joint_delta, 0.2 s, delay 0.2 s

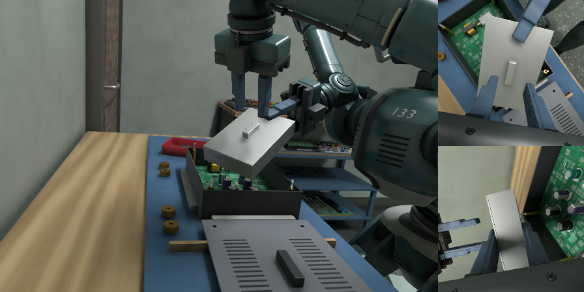R joints 150 10 -118 133 -131 59 23, 409 46 168, 87 36 -35, -22 -34 -91, 31. L joints 119 28 -94 68 -45 103 91, 472 109 209, -22 -33 -92, -67 73 -10, 36. Torso joints 249. Base. Camera 648 643 272, -22 -94 -24, -97 20 10

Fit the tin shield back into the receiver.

R498498499502495504505469 L484518485568497441526500 T502 B500500500
